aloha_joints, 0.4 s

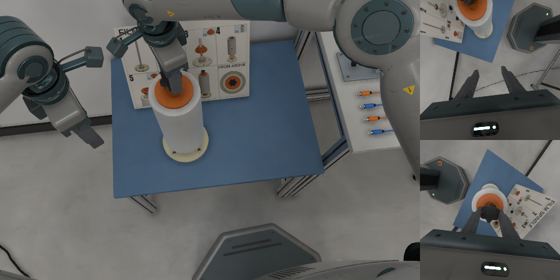R joints 129 -19 -131 68 -30 67 131, 580 188 425, 0 0 -100, 95 30 0, 49. L joints 124 65 -102 118 111 -100 -13, 473 369 476, 0 0 -100, -92 -39 0, 66. Torso joints 662. Camera 180 165 1096, 33 -5 -94, -19 -98 -1
[2.165, 1.132, -1.785, 2.066, 1.940, -1.740, -0.231, 0.52, 2.252, -0.323, -2.281, 1.191, -0.527, 1.167, 2.287, 0.38, 0.662]

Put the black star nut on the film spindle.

[2.166, 1.133, -1.785, 2.067, 1.940, -1.740, -0.231, 0.52, 2.253, -0.325, -2.281, 1.191, -0.525, 1.168, 2.291, 0.51, 0.662]
